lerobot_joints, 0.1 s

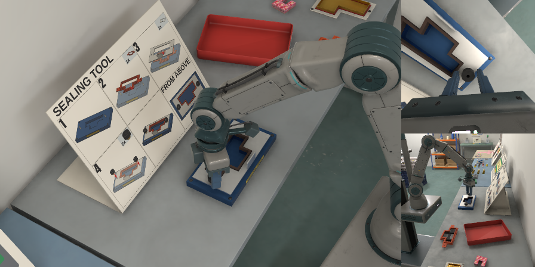R joints -27 18 -7 115 3 48 148, 466 160 47, 0 0 -100, -78 63 0, 37. Torso joints 380. Base. Camera -48 834 1194, 41 -50 -76, -80 -60 -3
{"j1.pos": -27.1, "j2.pos": 18.3, "j3.pos": -6.5, "j4.pos": 114.6, "j5.pos": 2.9, "j6.pos": 47.5, "j7.pos": 147.6, "grip.pos": 34, "t1.pos": 380.1, "forward.pos": 0.0, "left.pos": 0.0, "turn_left.pos": 0.0}

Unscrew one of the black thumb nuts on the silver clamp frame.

{"j1.pos": -25.0, "j2.pos": 18.2, "j3.pos": -4.1, "j4.pos": 114.5, "j5.pos": 1.8, "j6.pos": 47.5, "j7.pos": 136.1, "grip.pos": 19, "t1.pos": 380.1, "forward.pos": -0.1, "left.pos": 0.0, "turn_left.pos": 0.0}
